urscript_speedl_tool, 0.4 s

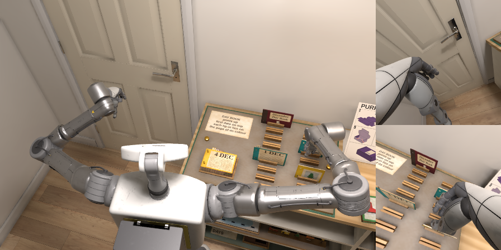R 453 1313 878, -31 93 -22, 34 32 89, 17, tips 16 34 134, 25 67 135, 6 67 135, -11 68 131. L -411 1232 1127, 0 100 0, -15 0 -99, 104, tips 9 10 133, 25 -112 135, 7 -113 135, -11 -113 131. Base. Camera 1523, -5 78 63, 100 6 0

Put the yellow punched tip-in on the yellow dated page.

speedl(in_tool([-0.184, -0.013, 0.048, -0.57, 0.10, -0.28]), a=5) # right
rq_move(214) # right
set_thumb([0.000, 0.000, 0.000]) # right
set_index([0.000, 0.000, 0.000]) # right
set_middle([0.000, 0.000, 0.000]) # right
set_ring([0.000, 0.000, 0.000]) # right
speedl(in_tool([0.001, 0.000, 0.000, 0.00, 0.00, 0.00]), a=5) # left
rq_move(0) # left
set_thumb([0.000, 0.000, 0.000]) # left
set_index([0.000, 0.000, 0.000]) # left
set_middle([0.000, 0.000, 0.000]) # left
set_ring([0.000, 0.000, 0.000]) # left
set_base([0.000, 0.000, 0.000])
